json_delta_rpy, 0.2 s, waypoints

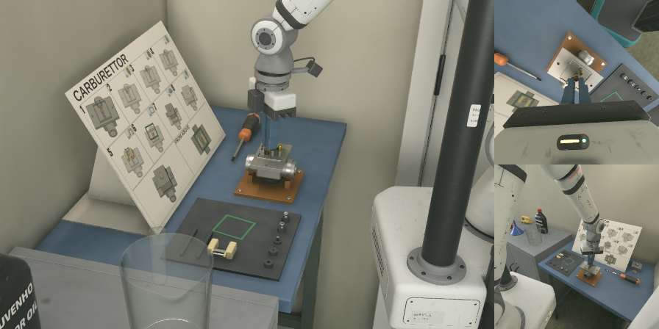R 263 411 96, 0 0 -100, -88 -47 0, 7. Base. Camera -892 428 699, 87 2 -49, 3 -100 2

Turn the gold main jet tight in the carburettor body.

{"arm": {"position": {"x": 4.1, "y": 0.8, "z": -0.2}, "rotation": {"roll": 0.4, "pitch": 0.3, "yaw": -28.5}, "grip": 0.00}}
